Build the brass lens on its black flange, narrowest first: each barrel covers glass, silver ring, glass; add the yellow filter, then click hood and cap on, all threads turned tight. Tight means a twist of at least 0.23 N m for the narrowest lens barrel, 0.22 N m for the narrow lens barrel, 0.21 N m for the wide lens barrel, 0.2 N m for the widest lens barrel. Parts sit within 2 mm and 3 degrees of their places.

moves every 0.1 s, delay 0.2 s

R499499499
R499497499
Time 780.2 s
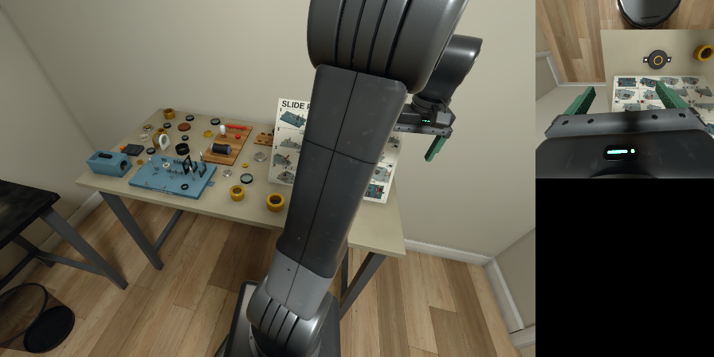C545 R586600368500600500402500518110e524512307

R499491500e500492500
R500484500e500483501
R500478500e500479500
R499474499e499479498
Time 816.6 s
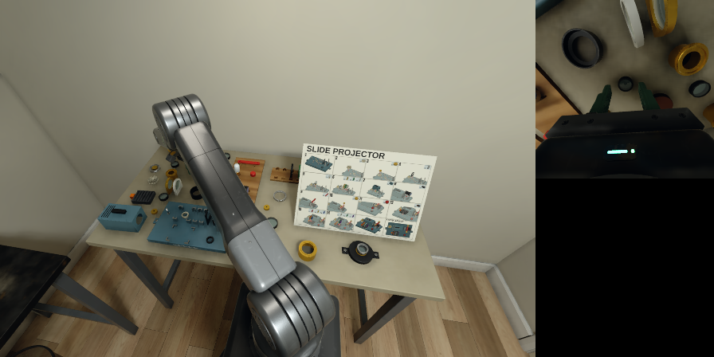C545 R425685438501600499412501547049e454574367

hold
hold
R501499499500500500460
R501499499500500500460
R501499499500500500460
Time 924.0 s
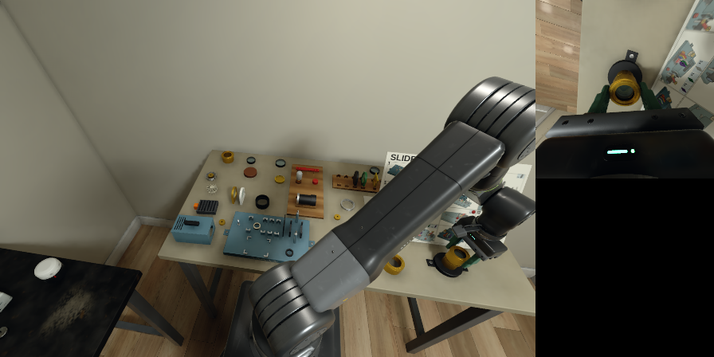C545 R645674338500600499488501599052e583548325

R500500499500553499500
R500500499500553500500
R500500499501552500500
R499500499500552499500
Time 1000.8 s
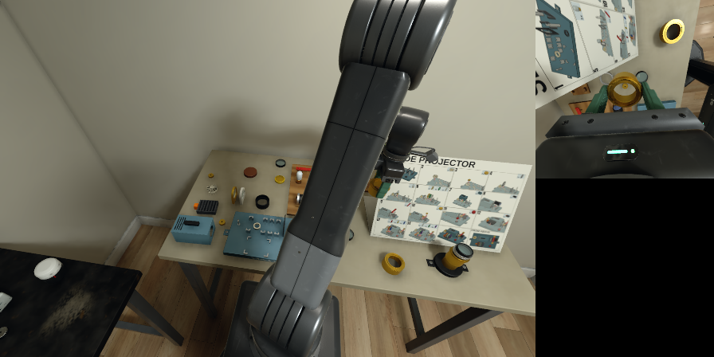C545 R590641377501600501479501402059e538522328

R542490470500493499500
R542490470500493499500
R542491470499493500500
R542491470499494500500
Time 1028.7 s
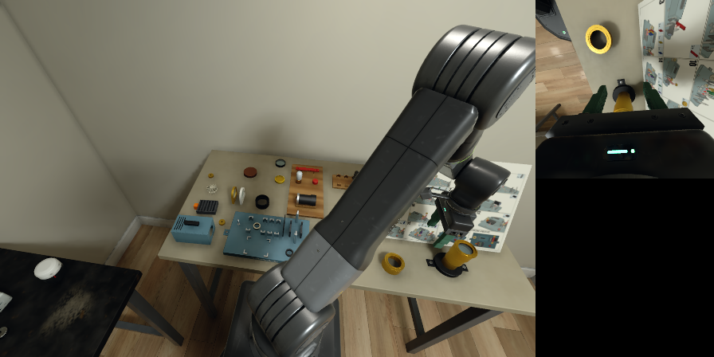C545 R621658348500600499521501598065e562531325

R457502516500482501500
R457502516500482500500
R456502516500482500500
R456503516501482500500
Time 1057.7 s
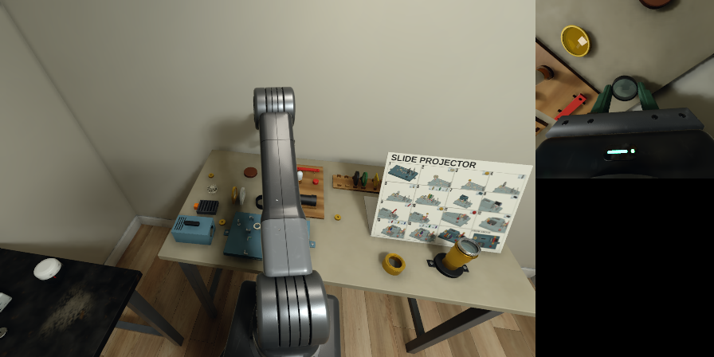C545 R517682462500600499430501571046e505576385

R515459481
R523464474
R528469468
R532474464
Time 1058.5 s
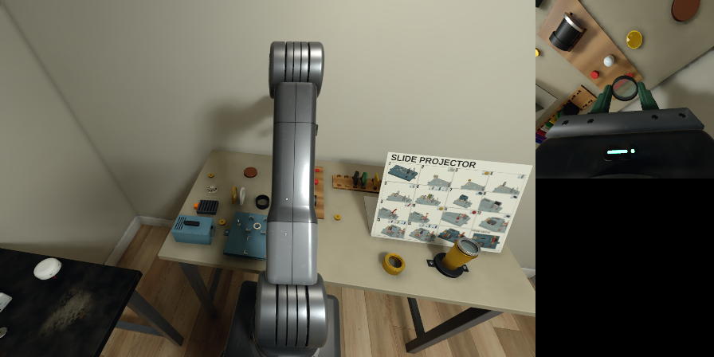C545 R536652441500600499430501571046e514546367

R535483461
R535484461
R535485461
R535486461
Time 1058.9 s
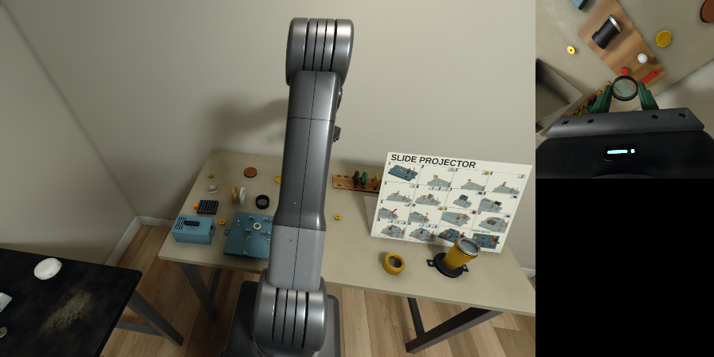C545 R551645424500600499430501571046e521535355

R535487462
R536487462
R536487461
R536488461
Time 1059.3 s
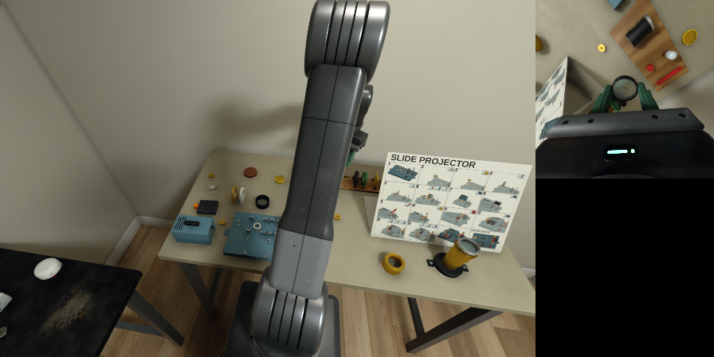C545 R567639407500600499430500571046e527528343

R536489461
R537490462
R538491462
R538492463
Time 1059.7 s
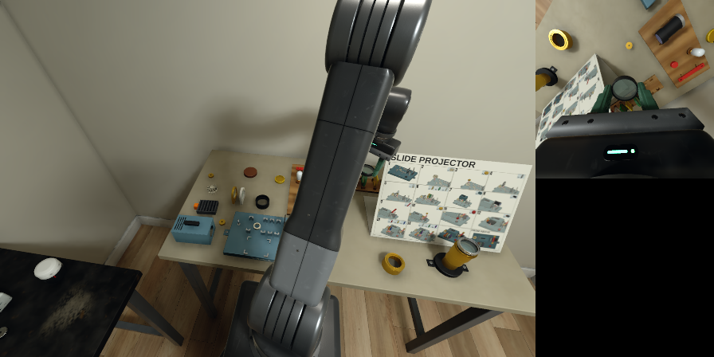C545 R583634390500600499430500571046e533523333

R538493463
R539494463
R539495464
R540497465
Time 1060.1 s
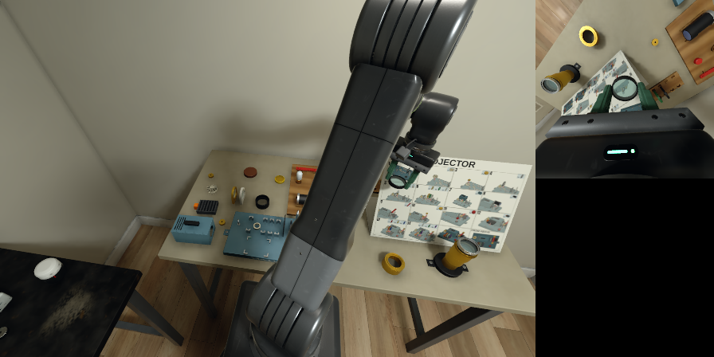C545 R600631374500600499430500571046e540521326

R541499465
R541500466
R541502467
R542505468
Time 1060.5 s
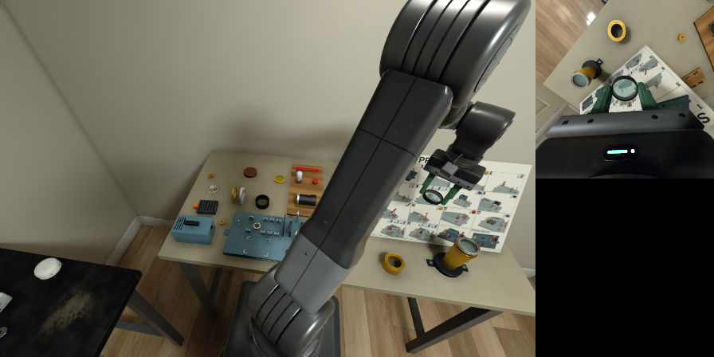C545 R619630358500600499430500571046e548523321

R542508469
R539512471
R533517475
R521524484
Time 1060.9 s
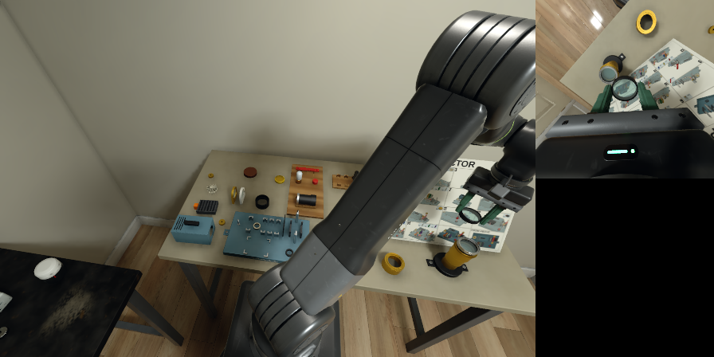C545 R637634344500600499430500571046e560527318

R509528493
R501526498
R499521499
R499511499
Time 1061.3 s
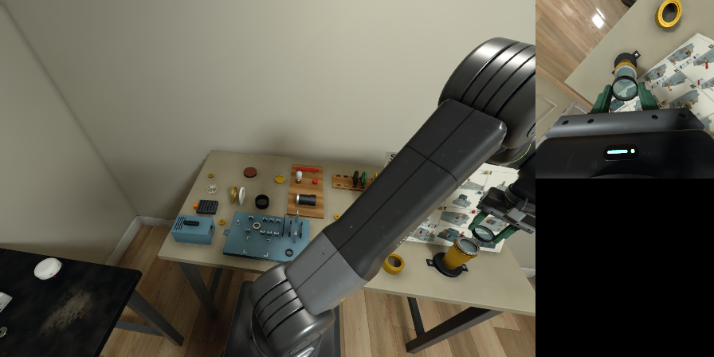C545 R646645338500600499430501571046e570534318

hold
R498499500
hold
hold
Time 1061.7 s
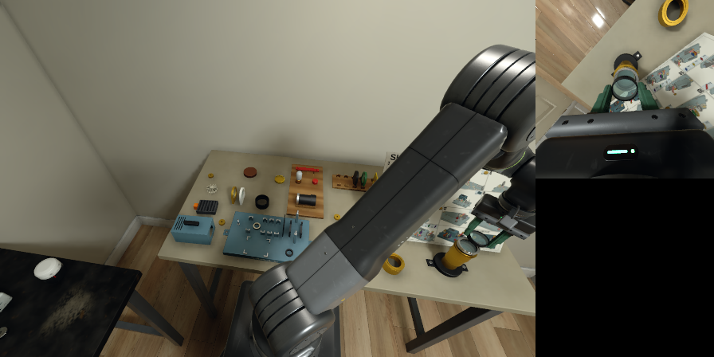C545 R646649338500600499430501571046e573536319

hold
hold
R497499500
hold
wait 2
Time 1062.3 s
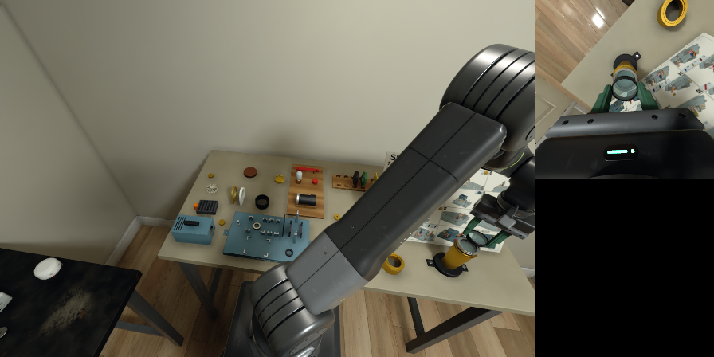C545 R645649339500600499430501571046e572536319

hold
R499499499
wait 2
R499505499
R498511499
R498514499
R499513500
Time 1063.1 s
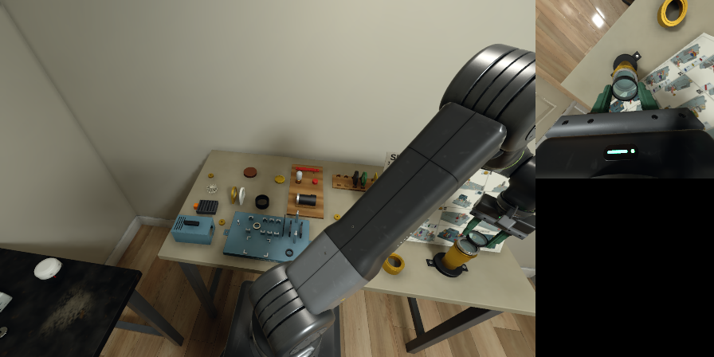C545 R645650338500600499430501571046e573536320

R499510500
R499507499
hold
hold
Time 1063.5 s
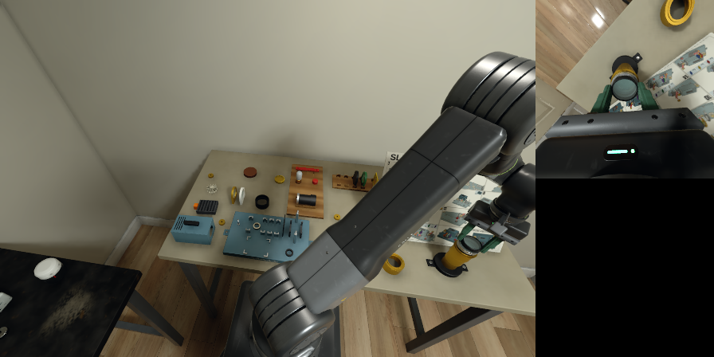C545 R645656338500600499430501571046e575539321

hold
R499499500500500500515
hold
hold
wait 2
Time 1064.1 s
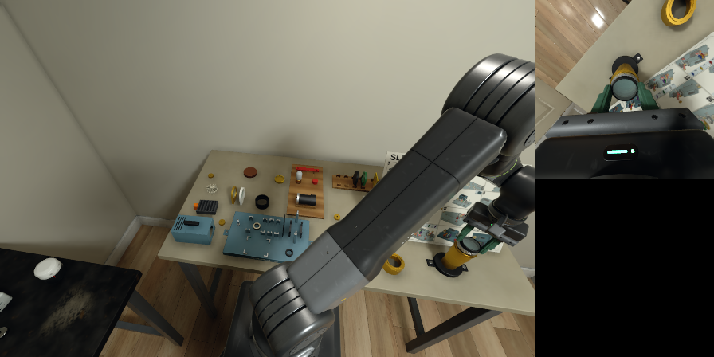C545 R645657338500600499430501571046e576539321

hold
hold
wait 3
R498494499500496499500
R498488499500492499500
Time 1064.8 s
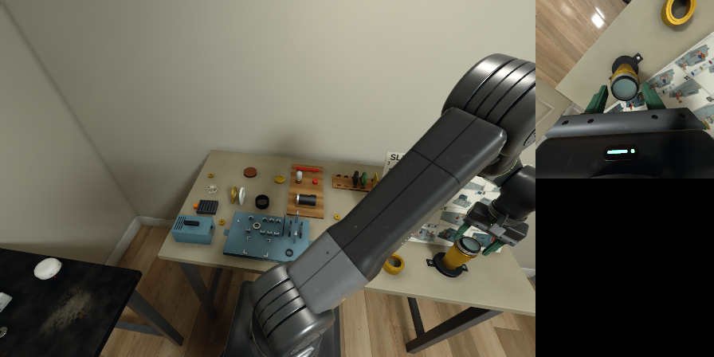C545 R645657338500600499430501571061e576539321

R497481499500488500500
R495477500500485500516
R491479500500483500500
R486485500500483500500
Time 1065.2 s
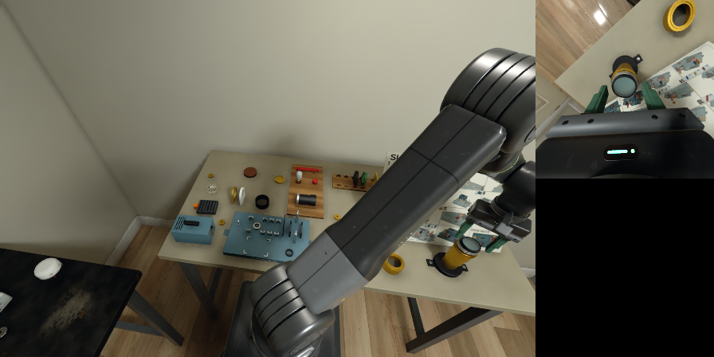C545 R644653338501600499422501563061e573537320

R481492500500483500500
R475498499500483500500
R470505500500484500500
R465510500500484500500
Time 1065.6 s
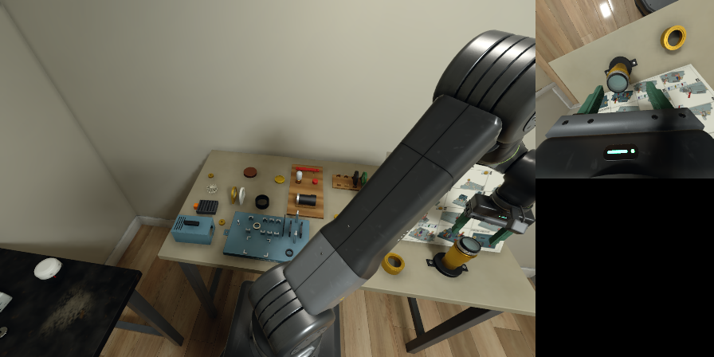C545 R639646339501600499408501540077e567532318

R463512500500483500500
R463512500500483500500
R464513500500483500500
R464514500500484500500
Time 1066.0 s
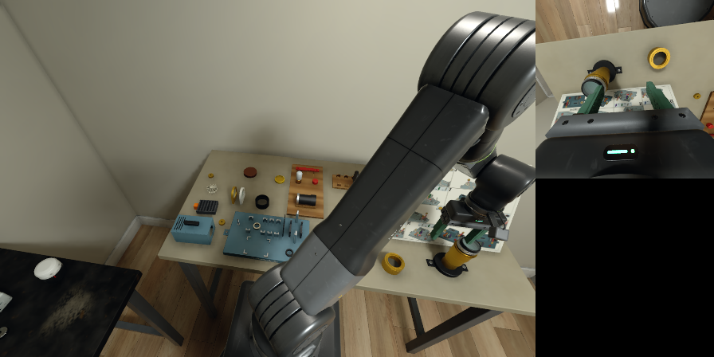C545 R625650339501600500401501515077e560527318

R465516500500484500500
R468518500500483500500
R475522500500483501500
R482526500500483501500
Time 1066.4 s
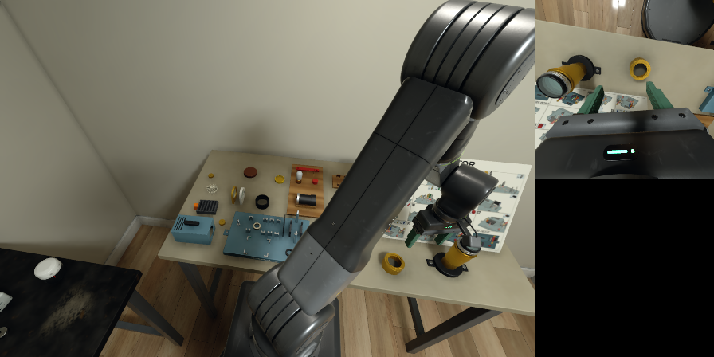C545 R609657339502600500401501489077e555525320

R489529500500483500500
R493528499500484500500
R496521499500487500500
R499513500500491500500
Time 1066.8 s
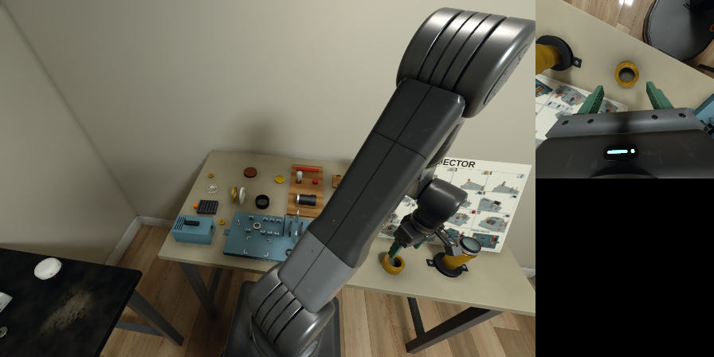C545 R601668339501600500407501463077e557529325

R499506500500495500500
hold
R499499499
hold
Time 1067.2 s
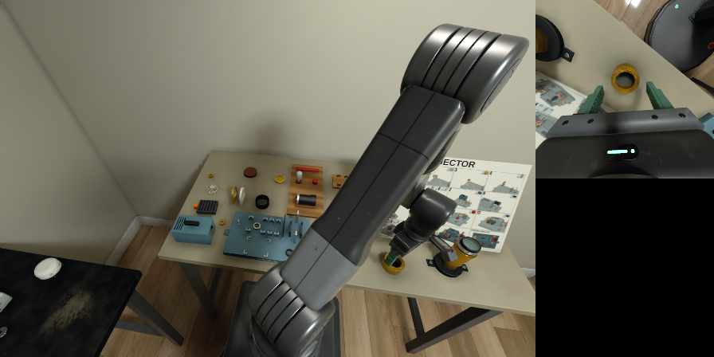C545 R600675339501600500414500450077e562533329

hold
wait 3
R499504498
R499510497
R499517498
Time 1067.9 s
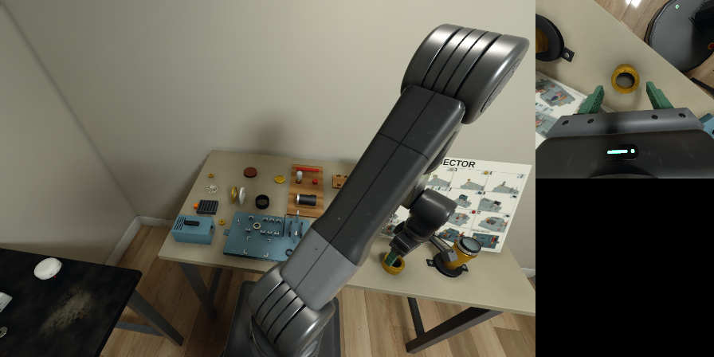C545 R600675339501600500413500450077e562533329

R499521499
R499519499
R499513499
R499506500
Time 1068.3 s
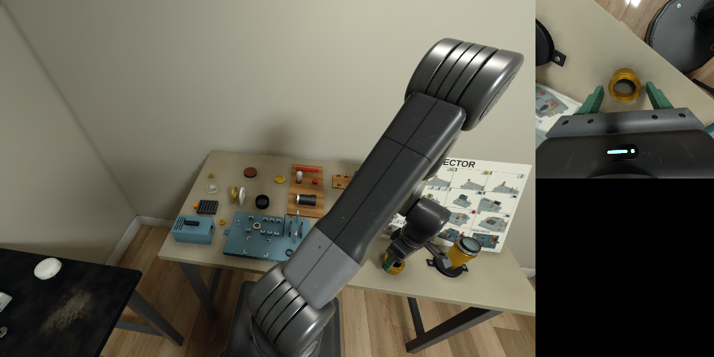C545 R600683338500600500413500450077e566538332

hold
hold
R499499499500500499460
R499499499500500499460
R499499500501500500460
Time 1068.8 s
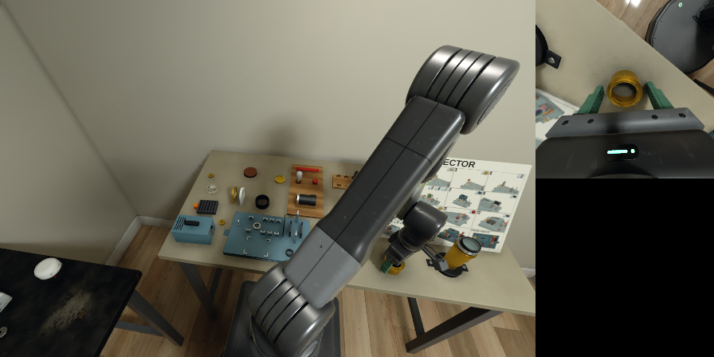C545 R600686338501600500413500450077e568540334

hold
R499499499500500500460
R499499499500500500490
R499499499500500500490
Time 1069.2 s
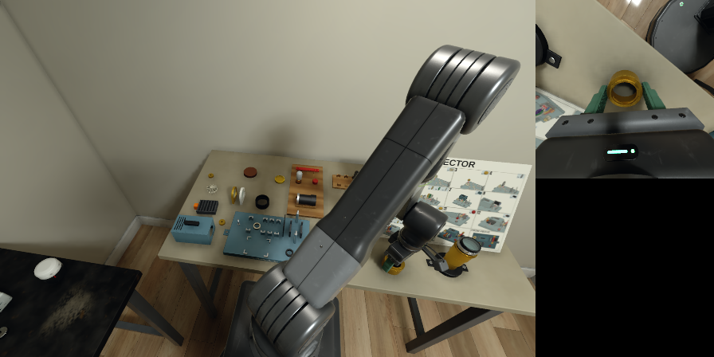C545 R600686338501600500413501450060e568540334

R499499499500500500490
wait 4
R500491500500497500500
R501480500500492500500
R506467499500487500500
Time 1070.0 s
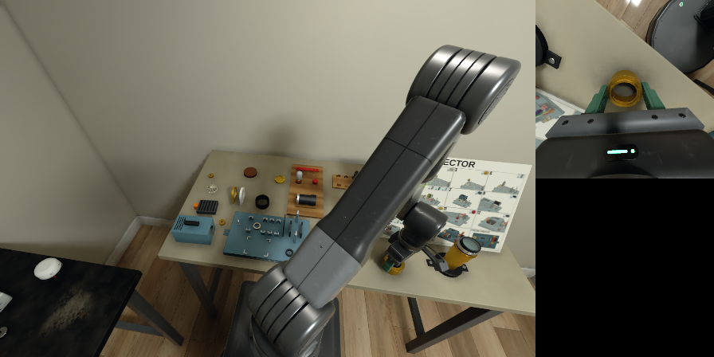C545 R600686338501600500414501450060e568540334

R513458499500484500500
R523457500500482500500
R530460500500482500500
R535462500500482500500
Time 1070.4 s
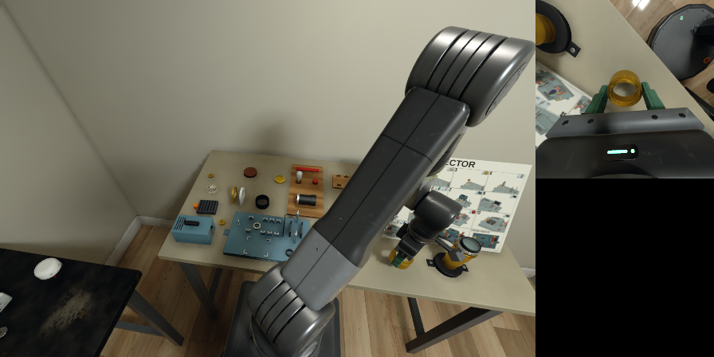C545 R604673338501600501424501435060e562532327

R536463500500482499500
R536464500500482499500
R536465500500482500500
R537465500500483500500
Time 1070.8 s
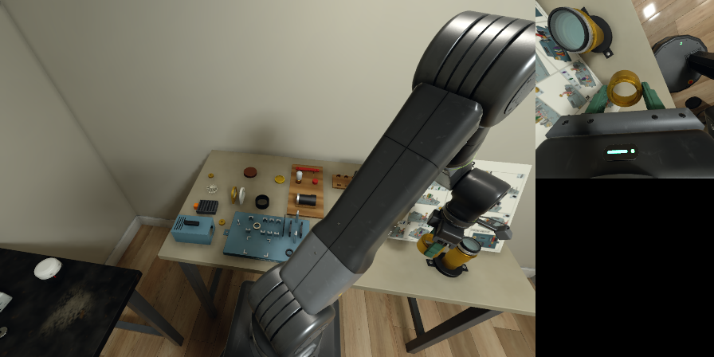C545 R619656338501600501445501416060e560528319

R536466500500483499500
R532474500500482499500
R526485500500482500500
R519502500500482500500
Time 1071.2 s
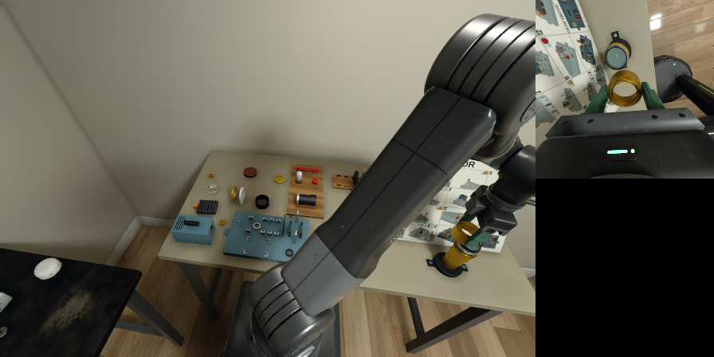C545 R635641338500600501470501405060e562528316

R512517500500482499500
R505522500500486499500
R500518499500491500500
R498509499500495500500
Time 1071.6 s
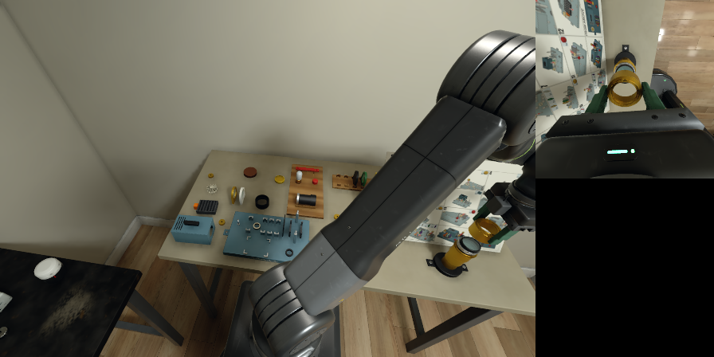C545 R645641339500600501498501400060e569532317

hold
R499499500
hold
hold
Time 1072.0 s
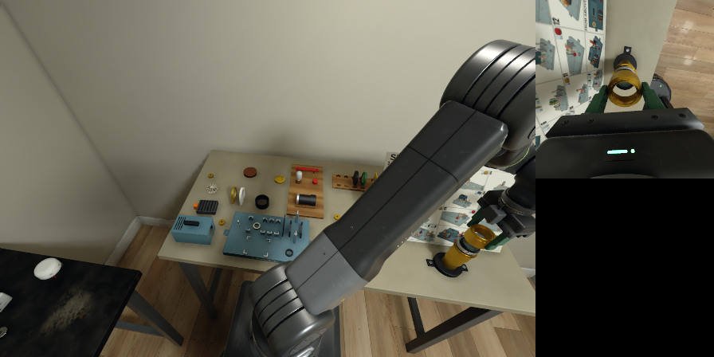C545 R645646338500600501507501400060e571535318

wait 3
R498504499
R498510499
R499513500
R499514500
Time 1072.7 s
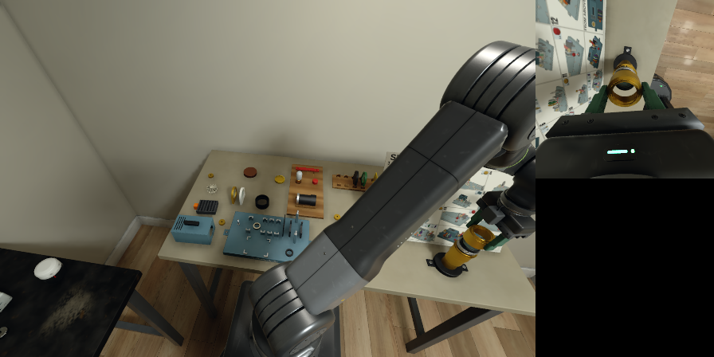C545 R645648338500600501507501400060e572535318

R499512499
R499509499
R498507499
R499508500
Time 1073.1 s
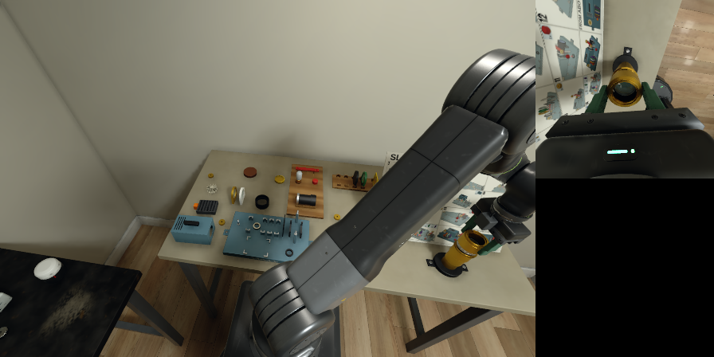C545 R645654338500600501507501400060e574537320

R499508500
R499506499
R499502499
R499500499500500499500
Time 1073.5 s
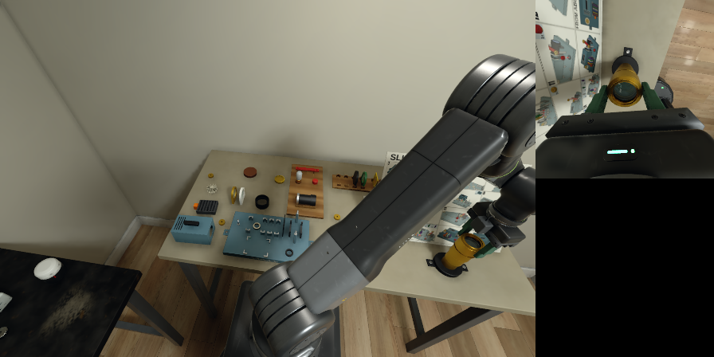C545 R645658339500600501507501400060e576539321

hold
hold
R499500499500515500500
R499500499500532500500
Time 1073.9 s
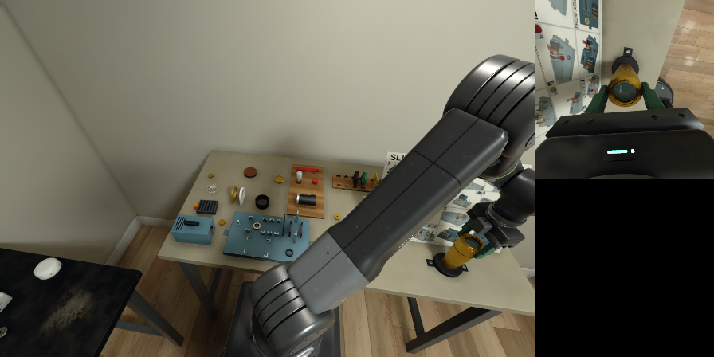C545 R645658339500600501507501400060e576539321

R499500499500542500500
R499500499500548500500
R499500499500551500500
R499500499500551500500
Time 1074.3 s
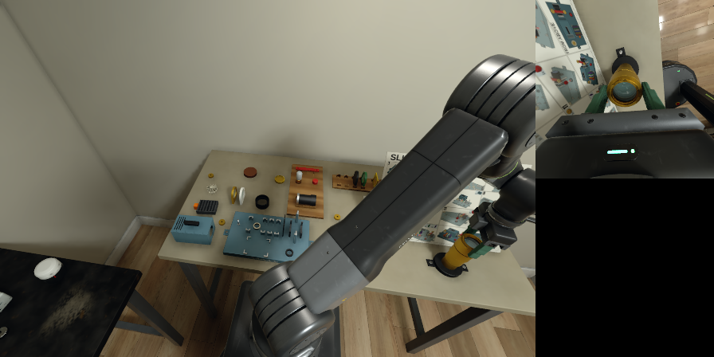C545 R645658339501600501458501409060e576539321

R499500499500552500500
R499500499500552500500
R499500499500551500500
R499500499500551500500
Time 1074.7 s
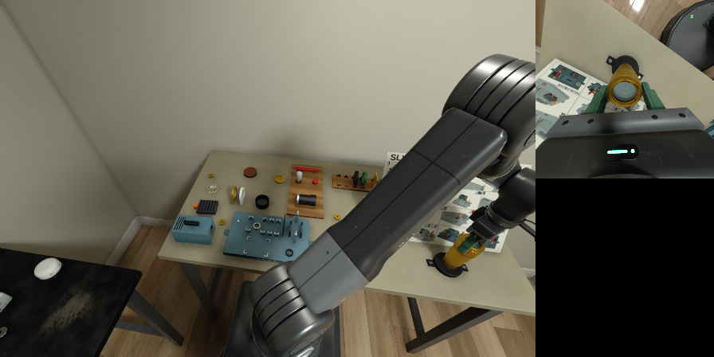C545 R645658339501600500406501466060e576539321

R499500499500551500500
R499500499500551500500
R498500499500552500500
R498500499500552500500
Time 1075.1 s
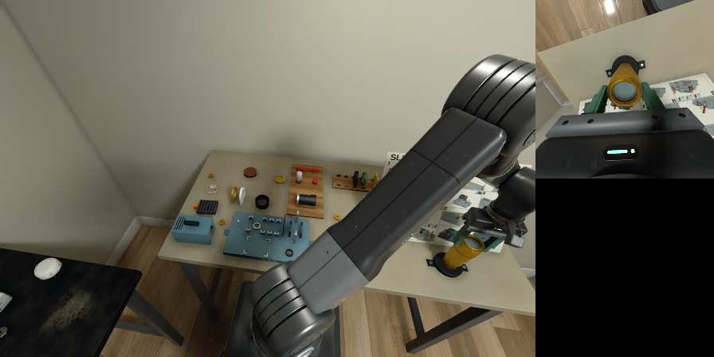C545 R645658339501600499409501542060e576540321

R498500499501551500500
R498500499501551500500
R498500499500551500500
R498500499501551500500
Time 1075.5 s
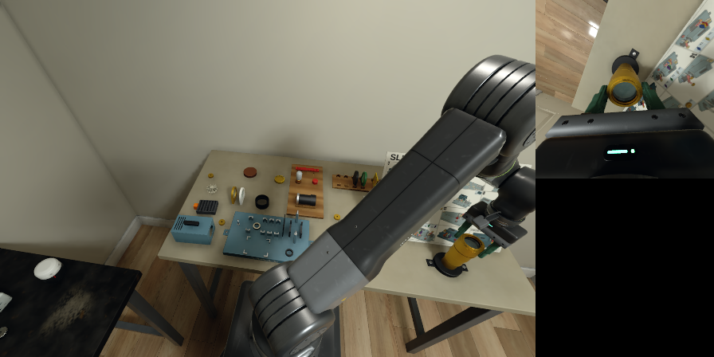C545 R645658339500600499466501594060e576540321

R498500499501551500500
R498500499501551500500
R498500499501551500500
R498500500501551500500
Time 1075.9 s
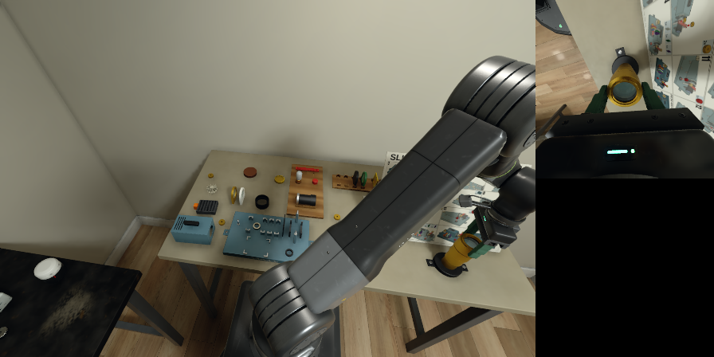C545 R645658338499600499543501590060e576540321

R498500500501551500500
R498500500501551500500
R498500500501551500500
R499500500501551500500
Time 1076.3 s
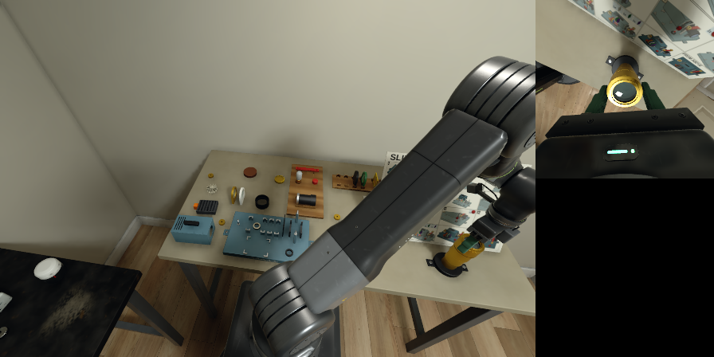C545 R645658338499600500594501533060e576540321

R499500500500551500500
R499500500500550499500
R499500500500545499500
R499500500500536500500
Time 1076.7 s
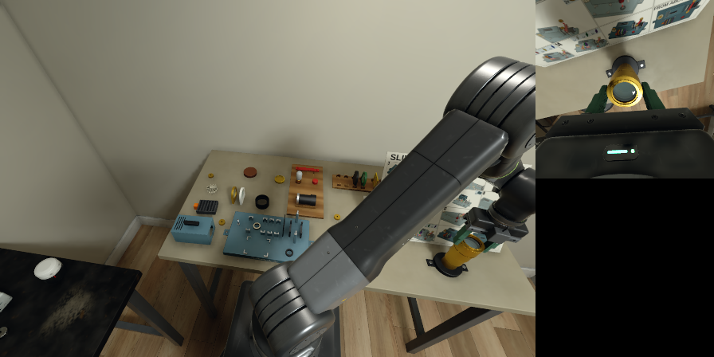C545 R645659339499600501590501457060e577540321

R499500499500521500500
hold
hold
hold
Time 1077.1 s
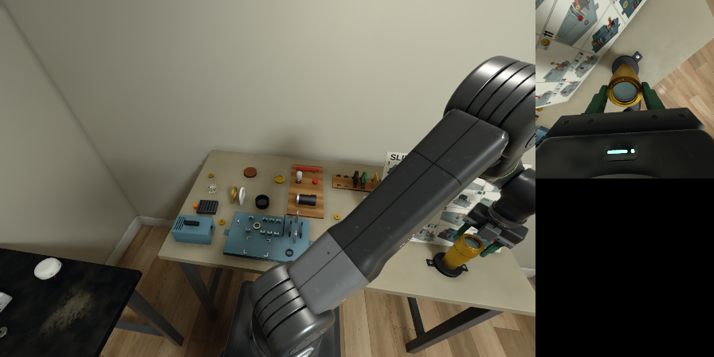C545 R645659339499600501563501422060e577540321

R499500500500499499510
R499500500500496499507
R499500500500483500500
R499500499500469500500
R499499499500457499500
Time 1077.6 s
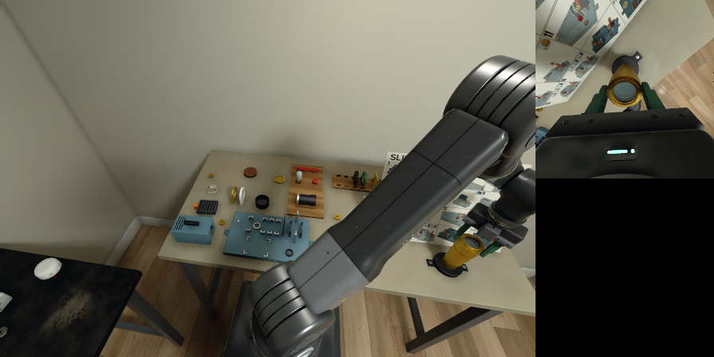C545 R645659339500600501564501423063e576540321

R499499499500450499500
R499499500500448500500
R499499500500447500500
R499499499500447500500
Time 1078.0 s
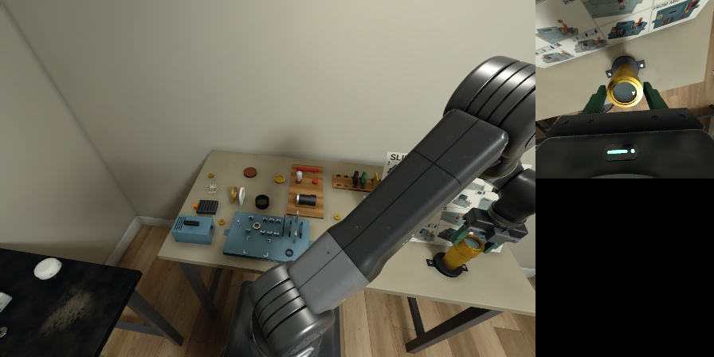C545 R645659338499600501597501474067e576540321

R498499499500448500500
R499499499500448500500
R499499500500447500500
R499499500500447500500
